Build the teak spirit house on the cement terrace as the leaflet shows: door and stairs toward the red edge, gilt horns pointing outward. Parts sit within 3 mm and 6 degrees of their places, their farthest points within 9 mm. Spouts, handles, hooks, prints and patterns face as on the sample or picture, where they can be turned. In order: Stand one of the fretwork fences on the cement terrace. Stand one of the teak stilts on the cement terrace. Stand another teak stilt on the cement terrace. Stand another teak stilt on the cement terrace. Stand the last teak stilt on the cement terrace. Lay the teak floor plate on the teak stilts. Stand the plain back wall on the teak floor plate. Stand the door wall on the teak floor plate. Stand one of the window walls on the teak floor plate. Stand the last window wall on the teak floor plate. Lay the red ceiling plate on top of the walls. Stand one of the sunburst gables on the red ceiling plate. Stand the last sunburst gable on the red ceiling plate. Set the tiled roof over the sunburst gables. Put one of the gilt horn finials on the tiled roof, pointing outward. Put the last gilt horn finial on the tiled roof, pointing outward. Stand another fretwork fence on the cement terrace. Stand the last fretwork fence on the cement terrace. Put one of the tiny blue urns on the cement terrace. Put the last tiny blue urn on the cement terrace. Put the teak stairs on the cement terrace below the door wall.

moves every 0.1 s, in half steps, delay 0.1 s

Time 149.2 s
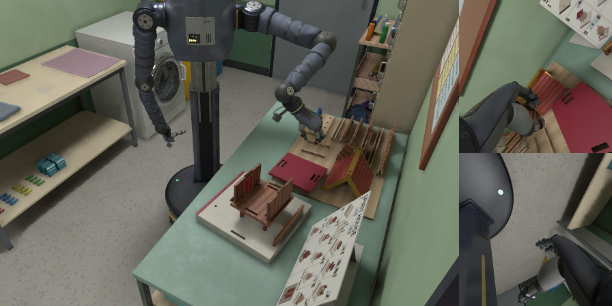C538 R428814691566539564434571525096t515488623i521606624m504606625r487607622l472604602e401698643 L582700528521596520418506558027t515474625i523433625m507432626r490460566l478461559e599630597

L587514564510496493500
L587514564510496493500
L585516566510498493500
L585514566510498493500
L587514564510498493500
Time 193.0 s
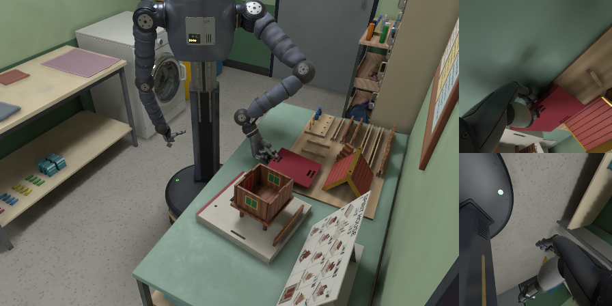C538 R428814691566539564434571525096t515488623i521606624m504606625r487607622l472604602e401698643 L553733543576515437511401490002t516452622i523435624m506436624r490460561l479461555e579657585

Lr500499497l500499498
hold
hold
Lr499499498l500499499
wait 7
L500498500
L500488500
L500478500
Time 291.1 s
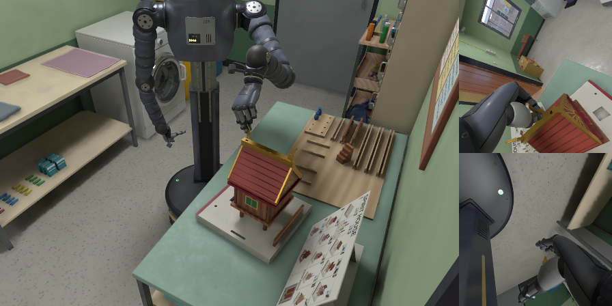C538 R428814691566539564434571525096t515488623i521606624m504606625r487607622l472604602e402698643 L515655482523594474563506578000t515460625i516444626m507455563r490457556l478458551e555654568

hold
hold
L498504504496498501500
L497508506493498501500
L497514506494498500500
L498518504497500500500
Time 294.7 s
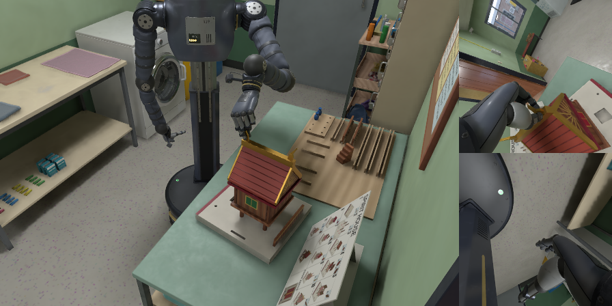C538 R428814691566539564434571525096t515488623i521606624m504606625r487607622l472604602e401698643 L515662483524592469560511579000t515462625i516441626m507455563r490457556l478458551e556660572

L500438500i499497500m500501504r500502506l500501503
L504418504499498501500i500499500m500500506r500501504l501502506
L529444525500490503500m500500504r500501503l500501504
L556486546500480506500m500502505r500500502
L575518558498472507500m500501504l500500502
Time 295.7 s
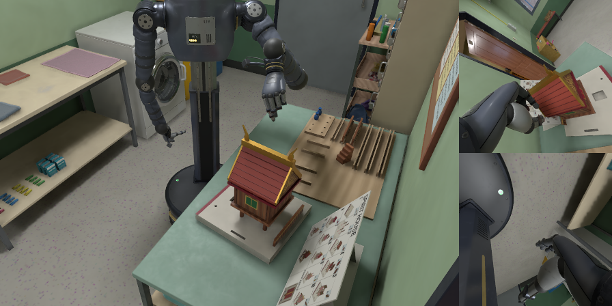C538 R428814691566539564434571525096t515488623i521606624m504606625r487607622l472604602e402698643 L541657503525594475532516593007t515469625i515437626m506457574r490459564l479461559e572664585

L552526542503484503500r500501501
L531516525501490501500
L512508510
L501502501
hold
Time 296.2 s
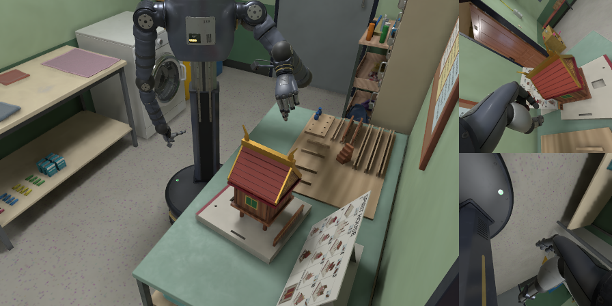C538 R428814691566539564434571525096t515488623i521606624m504606625r487607622l472604602e402698643 L550662512525594478522517596007t515469625i515437626m506456574r490460566l479461560e580669598

hold
hold
Lt500505501i500494501m500500504
Lt500518502i501481502m499495522
Lt500532501i503472502m498472544
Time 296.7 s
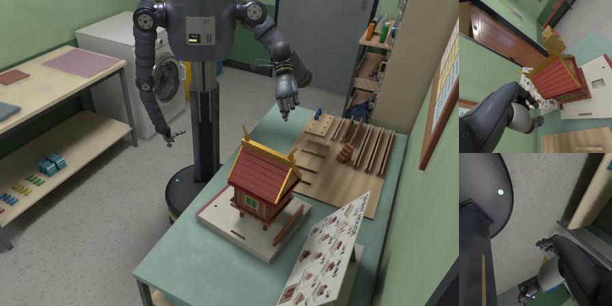C538 R428814691566539564434571525096t515488623i521606624m504606625r487607622l472604602e402698643 L550662512525594478522516596011t515471625i515434627m506456577r490460566l479461560e580668597

L500500500t501533499i507466498m499449544
Lt501527496i505476496m501449527
Li505486497m502464508
Lt500507498i503494498m502482500
hold
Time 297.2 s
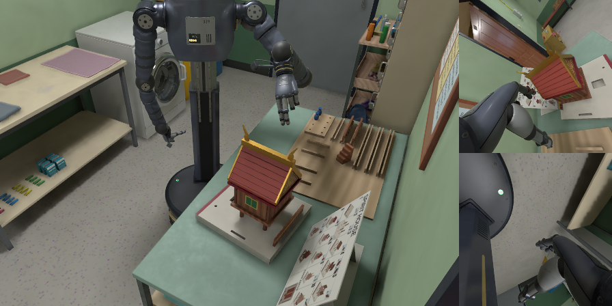C538 R428814691566539564434571525096t515488623i521606624m504606625r487607622l472604602e402698643 L550662511525594478522516596096t516511623i522397625m506399626r490460566l479461560e580668597

hold
L511506509500496503500t500488501i500510501m500509500
L525516521500492503500t500489501i500516501m500513500
L545528537500484503500t500487500m500513500
L563536551500478506500t500488500i500511500m500512500
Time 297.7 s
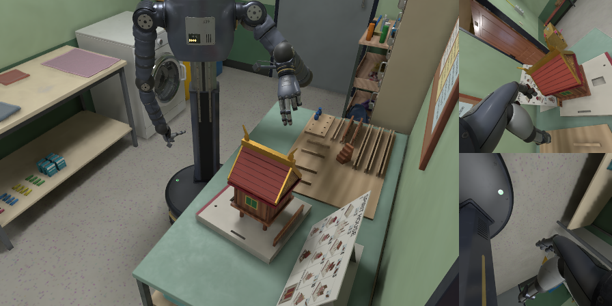C538 R428814691566539564434571525096t515488623i521606624m504606625r487607622l472604602e402698643 L554665515524595479517517597081t515502624i524407625m507404625r490460566l479461560e581669601

L575542558500476506500t500487500i500512500m500512500
L578546561500474506500t500486500i500512500m500512500
L577548563500474506500t500488500i500512500m500512500e513516597
L577546563500474506500t500490500i500512500m500512500
L578546561500474506500t500491500i500512500m500512500
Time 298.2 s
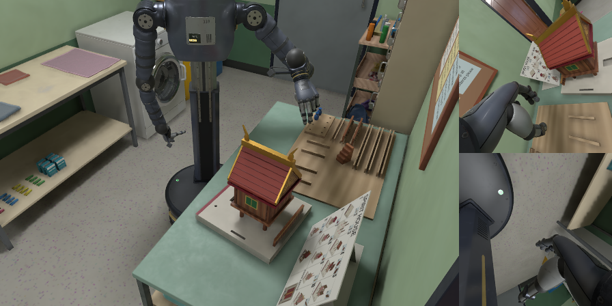C538 R428814691566539564434571525096t515488623i521606624m504606625r487607622l472604602e402698643 L575677531523596484493518598044t515483624i524425625m506423625r490460566l479461560e588673625

L578546561500474506500t500491500i500505500m500512500
L577548563501474507500t500491500i500506500m500505500
L578548564501474507500t500497500m500505500
L579548563500474506500t500497500m500502500
L578546561500472506500t500498499
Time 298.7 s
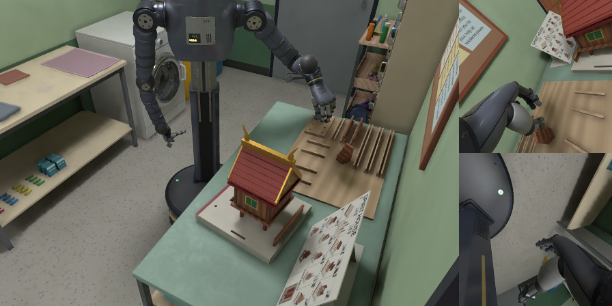C538 R428814691566539564434571525096t515488623i521606624m504606625r487607622l472604602e402698643 L596690548519598489468517593021t515472624i524436626m506435625r490460566l479461560e584677649

L577546563500472506500t500493498i499504499m500503499r500499498l500500498
L577546563500474506500t500499500i500501500m500501500r500500501l500501500
L577548563500474506500t500497499i500502499m500502499r500500499l500500499
L578548561500474506500t500494499i500503499m500503499r500500497l500500498
L578546561500474506500t500501501i500498500m500499500r500500501l500500501
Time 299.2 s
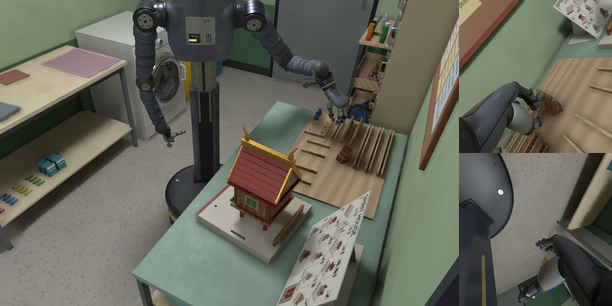C538 R428814691566539564434571525096t515488623i521606624m504606625r487607622l472604602e402698643 L617703566515599493445515582014t515468623i524439625m506438625r490460565l479461559e576680663

L577546563501474507500m500498501r500500502
L577546563501474507500r500500502
L578546561500474506500r500500501
L578548561500474506500
L577546563500474506500
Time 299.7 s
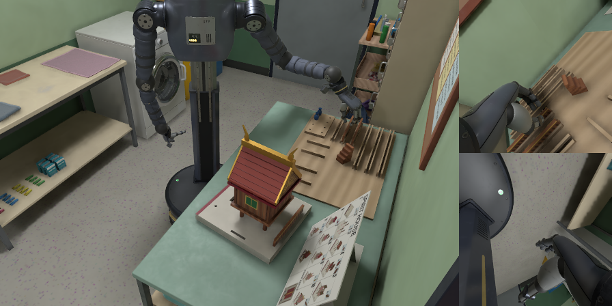C538 R428814691566539564434571525096t515488623i521606624m504606625r487607622l472604602e402698643 L639716583509599496425510566017t515469624i524437625m506437625r490460566l478461560e572681667

L574544560500474506500
L568540554501476504500
L551530540500484503500
L531518525500490500500
L514506512500494500500
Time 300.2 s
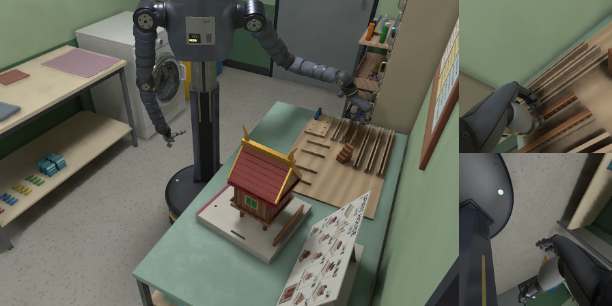C538 R428814691566539564434571525096t515488623i521606624m504606625r487607622l472604602e402698643 L656726597505600497414506550017t515469624i524437625m506437625r490460566l478461560e574680666

L503500503
hold
hold
hold
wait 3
L500508497
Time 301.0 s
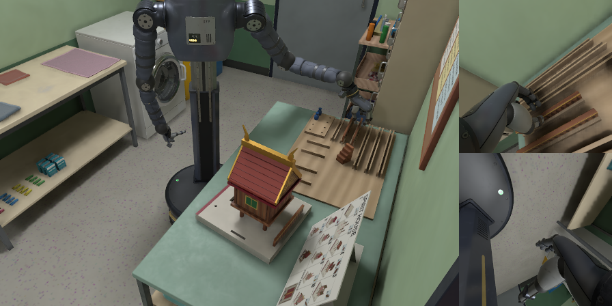C538 R428814691566539564434571525096t515488623i521606624m504606625r487607622l472604602e402698643 L657727598505600497413506548017t515469624i524437625m506437625r490460566l478461560e574680665

L502518496500500497500
L502524496
L500526497
L501522499
L500518500
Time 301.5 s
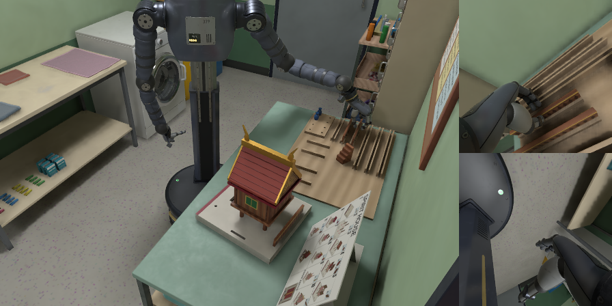C538 R428814691566539564434571525096t515488623i521606624m504606625r487607622l472604602e402698643 L658732597506600497413507548017t515469624i524437625m506437625r490460566l478461560e573682664

hold
hold
hold
Lt500494500i500504500m500505500
hold
Li500504500m500505500
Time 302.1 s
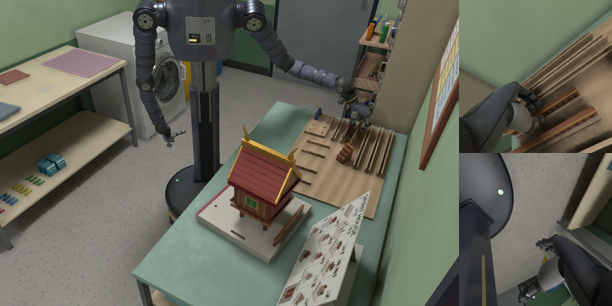C538 R428814691566539564434571525096t515488623i521606624m504606625r487607622l472604602e402698643 L658734597506600497413507548016t515469625i524437625m506438625r490460566l478461560e573682663

Lt500495500i500504500m500505500
Lt500500499i500504500m500505500
Li500504500m500505500
Lt500501499i500505500m500500499
Li500505500
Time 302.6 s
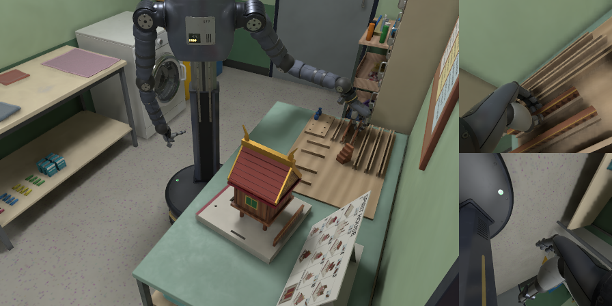C538 R428814691566539564434571525096t515488623i521606624m504606625r487607622l472604602e402698643 L658734597506600497413507548006t515466624i524444625m507445626r490460566l478461560e573682663

L500500500m500501499
Lt500494499i499501499m500504499r500500499l501500499
Lt501489497i499502498m499506498r500500497l501500497
Lt501487496i499503498m499506498
Li499505498r500500497l501500497
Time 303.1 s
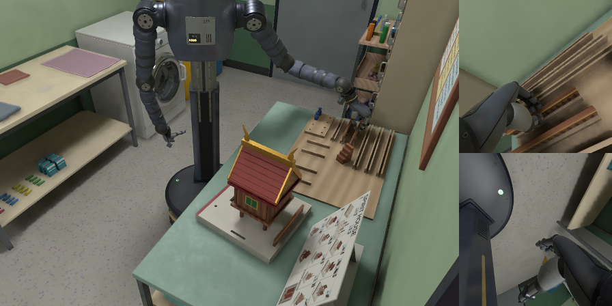C538 R428814691566539564434571525096t515488623i521606624m504606625r487607622l472604602e402698643 L658734597506600497413507548004t515465624i524446625m506446625r490460564l479461558e573682663

Lm500506498r500500497l501500497
Lm500507497r500500497
Lr500500497l500500498
Lr500500497l500500498
hold
Lr500499498l500499498
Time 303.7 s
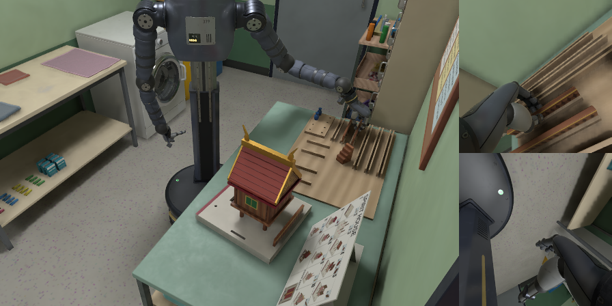C538 R428814691566539564434571525096t515488623i521606624m504606625r487607622l472604602e402698643 L658734597506600497413507548003t515465624i524446625m507447625r490460560l479461554e573682663

hold
hold
L500484500r500499499l500499499
L499466499
L492440491500504500500
L478426479500510500500r499499499l500499499
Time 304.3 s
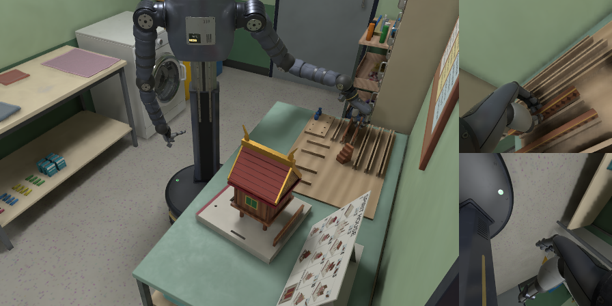C538 R428814691566539564434571525096t515488623i521606624m504606625r487607622l472604602e402698643 L657729597506600497413507548003t515465624i524446625m507447625r490459557l478459552e573681664

L454434458500522500500
L433452439500532500500
L425464430501536501500r500498499
L422468427501536501500
L422472427499536501500e519488494
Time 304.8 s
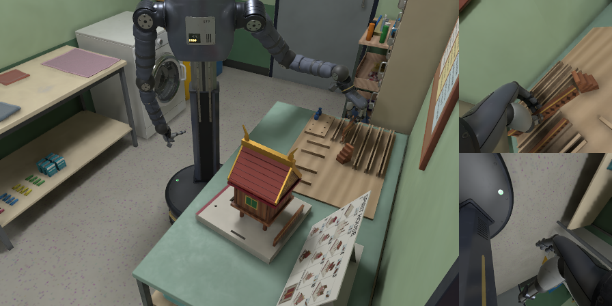C538 R428814691566539564434571525096t515488623i521606624m504606625r487607622l472604602e402698643 L642714582506600496428507569003t515465624i524446625m507447625r490457556l478458551e576678666

L423476425499536501500
L421482426500536500500
L420486424500536500500
L420494424500536503500
L420498424500538503500
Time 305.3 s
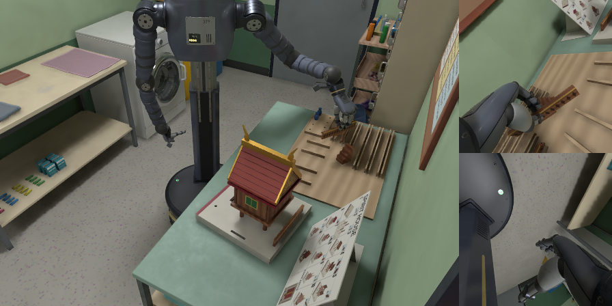C538 R428814691566539564434571525096t515488623i521606624m504606625r487607622l472604602e402698643 L620709562504600495455507589003t515465624i524446625m507447625r490457556l478458551e581676662

L420498424499536501500
L420498424499536501500
L420500424499536501500
L421500426500536500500
L420500424500536500500
